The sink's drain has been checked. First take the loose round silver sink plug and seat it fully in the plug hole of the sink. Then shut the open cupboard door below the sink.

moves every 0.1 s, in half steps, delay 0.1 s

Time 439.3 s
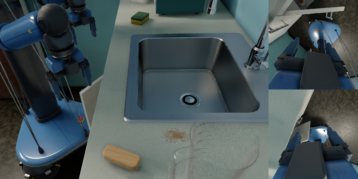C541 R444613378500600500423500436094e376578412 L433623481500600500423500436094e380588535

hold
L508496490497500497500
L525492473495500494500
L545486454491498489500
L561478435485498485460
L570472427484498483460
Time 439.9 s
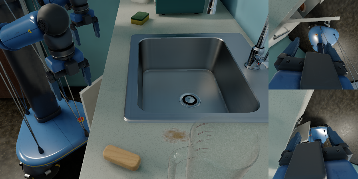C541 R444613378500600500423500436094e376578412 L441620473506600494424501435088e384591531

L573466423484498483460
L576466424484498483500
L579472427487498486500
L581480426489498490500
L582484428490498492500
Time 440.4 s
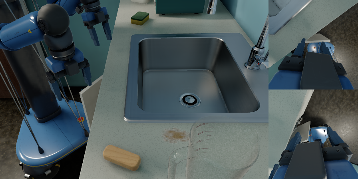C541 R444613378500600500423500436094e376578412 L462612452521596481425503433051e400597515

L583486430492498493500
L583488430492498493500
L583488430493500494500
L583488430493500494500
L581488431493498494500
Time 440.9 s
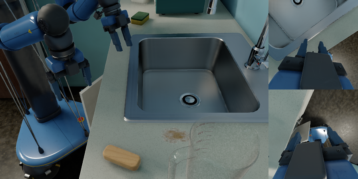C541 R444614378500600500423500436094e376578412 L486609432527593474426502433041e419596496

L582490433493498494500
L583490432493498494500
L583488430493498494500
L581488431493500494500
L583490432493500494500
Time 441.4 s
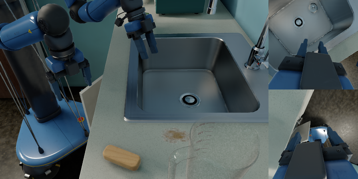C541 R444614378500600500423500436094e376578412 L509606412532590469427502431041e436589481

L583490432493498494500
L581488431493498494500
L581488431493498494500
L583488432491500495500
L582488433490500493500
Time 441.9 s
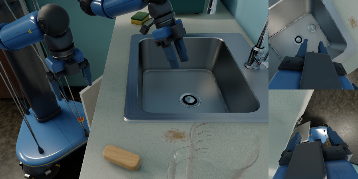C541 R444614378500600500423500436094e376578412 L532603393536586464428501430041e452575467

L578486434492498493500
L570488442493498494500
L560490449493498494500
L547490459493498494500
L537490470493500494500
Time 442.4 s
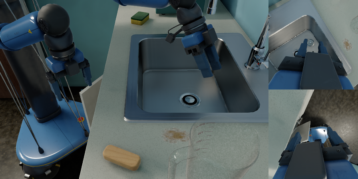C541 R444614378500600500423500436094e376578412 L552599377541582459429500429041e467552454

L523494483
L506498495499500498500
hold
L498502501
hold
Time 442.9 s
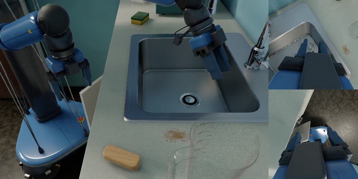C541 R444614378500600500423500436094e376578412 L556598373543580457429500429041e471541451

hold
R500502500 L500502500
R500510500e500512500 L500510500e500512500
R498520501e500524500 L500522500e498526501
R498530501e500534500 L500534500e498536501
R500540500e500540500 L500540500e500540500
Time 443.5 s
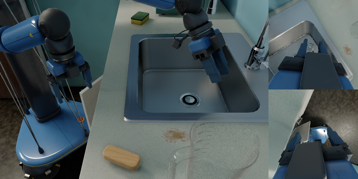C541 R444617378500600500423500436094e376581412 L556602373543580457429500429041e472543451

R500550500e498542501 L500548500e500540500
R500552500e498542501 L500552500e502534499
R500546500e498542501 L500544500e502536499
R500540500e500540500 L500538500e500542500
R500538500e500542500 L500538500e500544500
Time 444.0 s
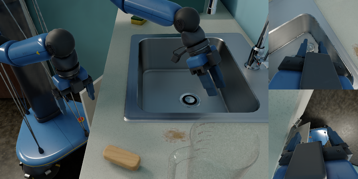C541 R444631378500600500423500436094e375593412 L556615373543580457429500429041e472554450

R498542501e500542500 L500544500e500542500
R498544501e498542501 L500544500e500542500
R500542500e500542500 L500542500e500542500
R501540502e500542500 L498540501e500544500
R501538502e500540500 L498540501e498544501
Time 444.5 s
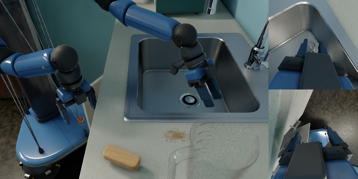C541 R444643378500600500423500436094e375605412 L556627373543580457429500429041e472566450

R500538500e500540500 L500538500e500540500
R500540500e500542500 L500540500e500540500
R498542501e500542500 L500540500e500542500
R498540501e500542500 L500540500e498544501
R500540500e500542500 L500540500e500544500
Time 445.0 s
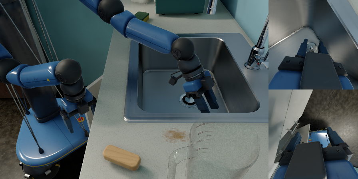C541 R444654378500600500423500436094e375616412 L556639373543580457429500429041e472577450

R500538500e502542499 L500540500e498546501
R500534500e502540499 L500534500e499550503
R500524500e502534499 L500524500e497544503
R500512500 L500512500e496522502
hold
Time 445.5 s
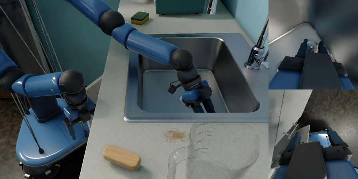C541 R444663378500600500423500436094e376628412 L556648373543580457429500429041e472590451

R498502501
hold
hold
hold
L495514504
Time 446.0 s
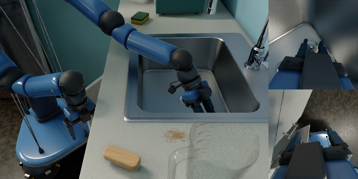C541 R444663378500600500423500436094e376628412 L556648373543580457429500429041e472590451

L492526506501500502500
L490534507
L490534507503500501500
L492532506
L495522504
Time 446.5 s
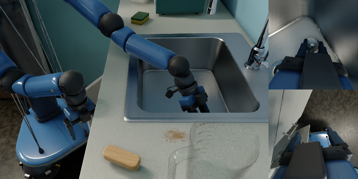C541 R444664378500600500423500436094e376628412 L554656375542581458429500429041e471593451

L497512503
hold
hold
L498500501500500500460
hold
hold
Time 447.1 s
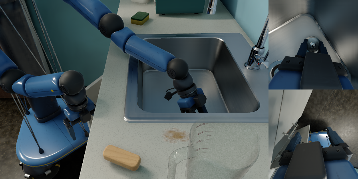C541 R444664378500600500423500436094e376628412 L554658375542581458429500429041e470594451

hold
hold
hold
hold
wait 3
R500494500 L500494500e502490499
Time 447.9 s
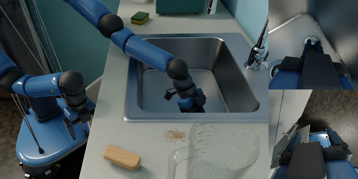C541 R444664378500600500423500436094e376628412 L554658375542581458429500429019e470594451

R500484500e500484500 L500484500e502478499
R500468500e500470500 L500466500e502466499
R498454501e500460500 L498452501e498464501
R498446501e502454499 L498444501e497466503
R498448501e502456499 L498448501e497466503
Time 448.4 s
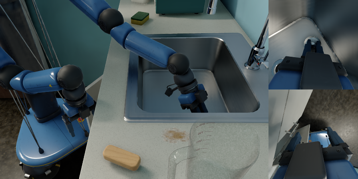C541 R444657378500600500423500436094e376622412 L554652375542581458429500429019e470587451

R500456500e502458499 L498456501e498462501
R500460500e500458500 L500460500e500458500
R500460500e500460500 L500460500e502456499
R500464500e498460501 L501464502e502454499
R499476503e496466502 L499474503e504452498
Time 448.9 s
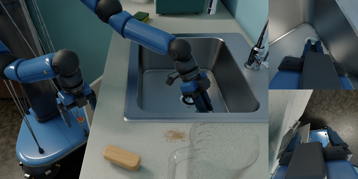C541 R444644378500600500423500436094e376610412 L554639375542581458429500429019e470576452

Re496484502 Le504472498
R500500500
hold
hold
hold
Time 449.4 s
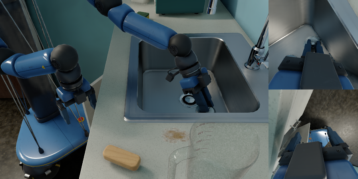C541 R444641378500600500423500436094e375605412 L554636375542581458429500429019e470571451

L499502512500504500500
L497508523500510500500
L496514539498518501500
L496518550498526501500
L496522559500530500500
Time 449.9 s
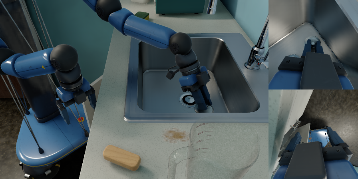C541 R444641378500600500423500436094e376605412 L553638380538581455424500435019e469579457

L493524562500530500500
L492526565500532500500
L492524565500532500500
L493524567501532502500
L494526564501532502500
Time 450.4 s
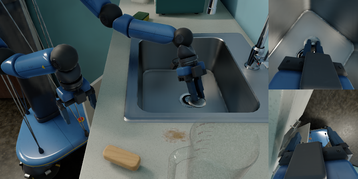C541 R444641378500600500423500436094e376605412 L551644398523581446408500460019e469591470

L494530560500528500500
L495534553500522500500
L496532535500514500500
L497526519500508500500
L500516509
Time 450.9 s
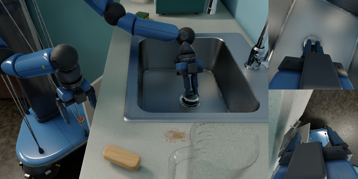C541 R444641378500600500423500436094e376605412 L550653412510581442401499483019e472592478

hold
hold
hold
hold
L497506499
L497514497
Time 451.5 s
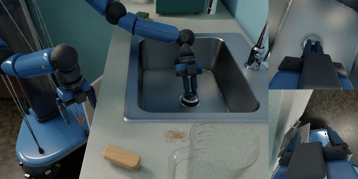C541 R444641378500600500423500436094e376605412 L550655414509581442401499484019e473591479

L498516496
L500514500
L501516502
L499520503
hold
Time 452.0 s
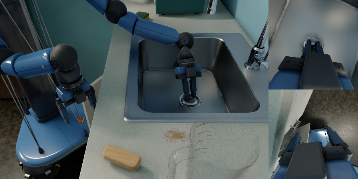C541 R444641378500600500423500436094e376605412 L550658413509580441401500484019e474589478

L499520503
hold
hold
L501512502
L501504502503500501521
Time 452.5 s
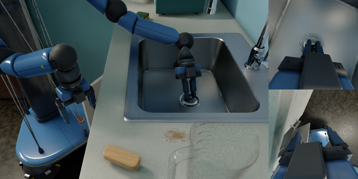C541 R443641378500600500423500436094e375605412 L550658413509580441401500484019e474589478

L501502502
hold
hold
hold
hold
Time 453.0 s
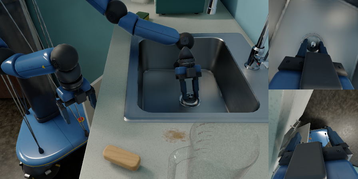C541 R444641378500600500423500436094e376605412 L550659413509581442401500484040e474590478

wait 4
L497498499
hold
hold
hold
R496506521502498495460 L499480507
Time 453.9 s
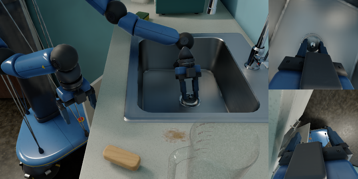C541 R444641378500600500423500436094e376605412 L549659413509581442401500485040e473590478

R490514546503498488460 L497460512
R483522569508498483460 L489438509501500502500
R477524589511496480460 L481420502502502504540
R472524600513494479460 L476410495504502505540
R471524603513494481460 L471408493504502505540
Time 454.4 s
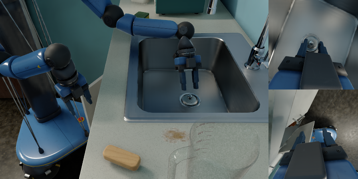C541 R441645393512599505426513434056e365614420 L547646415508581442401499485040e469596480

R471524603514494483460 L469406494503502503540
R470524603516494482460 L467408495502502504540
R469522606515494480460 L467412495502502504540
R470522603515496480471 L470422496501502502529
R470524603516496482500 L479440496
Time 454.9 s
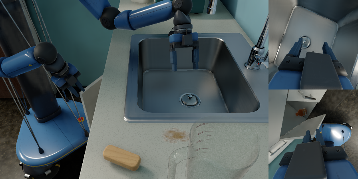C541 R432652422529594519434534433014e343623432 L539620413505583445401496486080e467597478

R473528602516494482500 L486460498501502502500
R483540595515494480500 L493480499
R495554586513496479500
R510562566511500480500
R526560543510502483500
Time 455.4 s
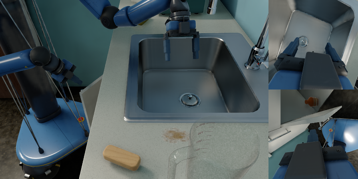C541 R427662449545583533445554437000e322624437 L535611413504584445401496487094e468595477

R537544514505502487500
R544524491500502491500
R545512478499504494500
R545504473498506495500
R551502468496506495500
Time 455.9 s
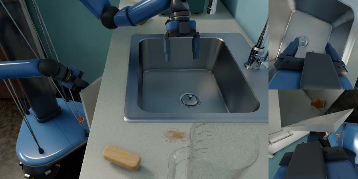C541 R436672453554576535450563441000e325625437 L535611413503584445401496487094e468595477

R559500465496504495500
R565498464496504495500 L500500500
R569498467496506495500
R568500472498506495500
R565500479498504495500
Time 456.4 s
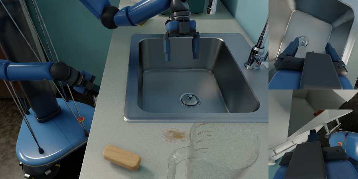C541 R453672443559575530450563441000e339624436 L535611413503584445401496487094e468595477

R557498485
R546498490497502499500
R534498493
R523498496499500498500
R516498497
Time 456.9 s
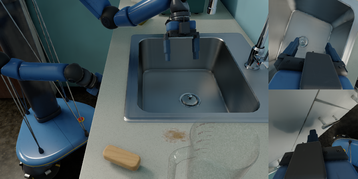C541 R468672439562574527450563441000e353620434 L535611413503584445401496487094e468595477

R513498499499502498500
R506500499
hold
hold
hold
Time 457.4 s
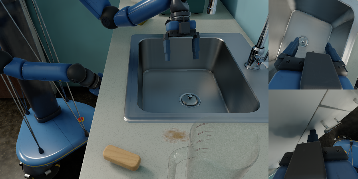C541 R471672439563573526451564441000e355620433 L535611413503584445401496487094e468595477

R483492501
R463484501500500500540
R444480503500500500540
R435476503500500500540
R445478500500500500540
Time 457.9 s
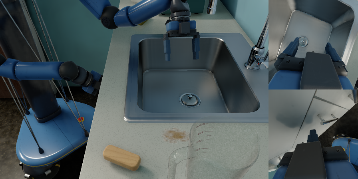C541 R461669439563573526451564441000e347622434 L535611413503584445401495487094e468595477

R463484501500500500540
R483492501500500500540
R496498500500500500540
R500500500500500500540
R500500500500500500540
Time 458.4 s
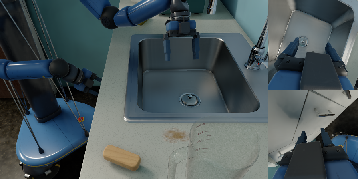C541 R454666439563573526451564441059e338624435 L535611413503584445401496487094e468595477

R498500501500500500528
hold
hold
hold
hold
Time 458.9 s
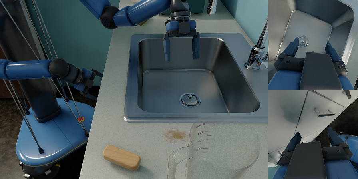C541 R454666440563573526451564441094e338624435 L535611413503584445401496487094e468595477

hold
R500500500
hold
hold
hold
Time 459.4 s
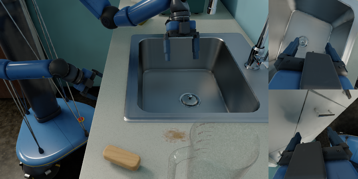C541 R454666440563573526451564441094e338624435 L535611413503584445401496487094e468595477

done
